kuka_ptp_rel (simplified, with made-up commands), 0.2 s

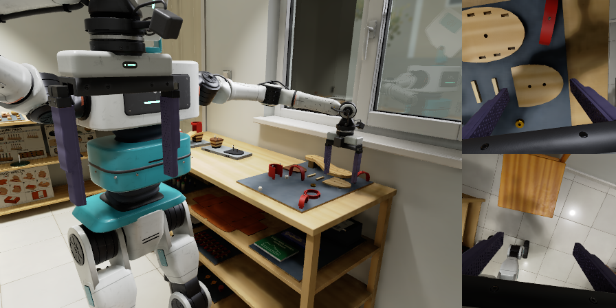R joints 128 48 -110 93 -65 99 -138, 460 -276 319, 0 0 -100, 0 -100 0, 128. L joints 50 81 -58 60 -91 81 58, 371 677 55, 0 0 -100, 99 -17 0, 112. Torso joints 370. Base. Camera 830 -478 472, -65 71 -28, 74 67 1

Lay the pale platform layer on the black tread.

L: PTP_REL {A1 -0.46, A2 -0.13, A3 -0.22, A4 -0.07, A5 0.21, A6 -0.65, A7 0.02}
